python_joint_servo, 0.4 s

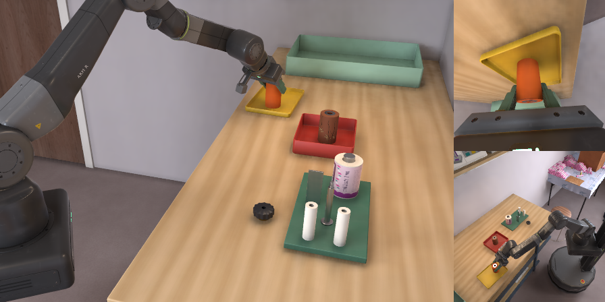R joints -30 61 52 7 24 -9, 795 363 843, 57 39 -72, -56 83 0, 46. Torso joints 362. Base. Camera 253 -861 1372, 26 83 -49, 95 -30 0
arm.servo_j([-0.524, 1.060, 0.899, 0.120, 0.421, -0.161])
arm.gripper.move(0.046)
torso.move(0.362)
base.move(0.000, 0.000, 0.000)

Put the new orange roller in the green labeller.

arm.servo_j([-0.525, 1.044, 0.899, 0.111, 0.438, -0.153])
arm.gripper.move(0.036)
